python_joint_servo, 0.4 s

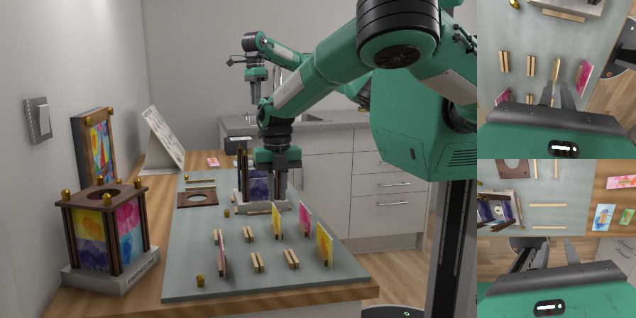R joints 129 72 -107 112 -70 104 -149, 468 -402 1111, 0 1 -100, 18 -98 -1, 31. L joints 115 26 -120 113 105 -65 -12, 502 82 920, 0 0 -100, -100 0 0, 17. Torso joints 575. Base. Camera 688 881 1225, -11 -96 -25, -99 12 -3
right.servo_j([2.260, 1.254, -1.866, 1.962, -1.227, 1.818, -2.600])
right.gripper.move(0.031)
left.servo_j([2.003, 0.451, -2.093, 1.970, 1.827, -1.141, -0.211])
left.gripper.move(0.017)
torso.move(0.575)
base.move(0.000, 0.000, 0.000)

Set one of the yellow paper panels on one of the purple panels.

left.servo_j([1.994, 0.464, -2.103, 1.972, 1.810, -1.136, -0.218])
